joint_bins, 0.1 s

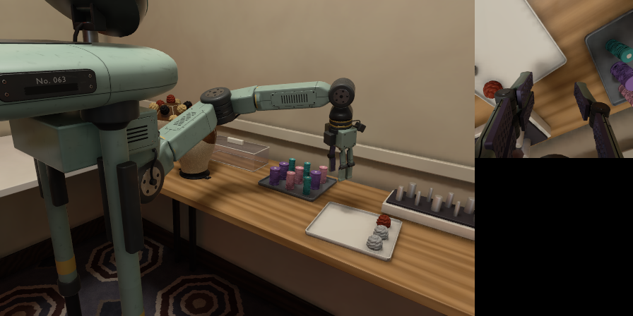R joints -11 108 84 81 82 94 -41, 751 -303 142, 18 -2 -98, 49 87 7, 50. Torso joints 581. Base. Camera -214 -633 518, 75 56 -34, 61 -79 3

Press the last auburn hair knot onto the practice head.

139 126 130 120 130 125 129 107 128 128 128 128
